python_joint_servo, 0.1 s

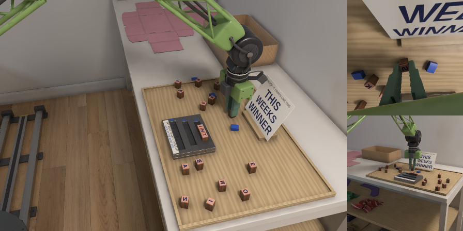R joints -3 55 75 0 50 -12, 1031 44 22, 0 0 -100, 25 -97 0, 17. Torso joints 607. Camera 725 -653 651, 13 75 -65, 98 -17 -1
arm.servo_j([-0.045, 0.958, 1.318, 0.003, 0.865, -0.209])
arm.gripper.move(0.017)
torso.move(0.607)

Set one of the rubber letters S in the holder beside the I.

arm.servo_j([-0.045, 0.950, 1.321, 0.003, 0.869, -0.178])
arm.gripper.move(0.010)
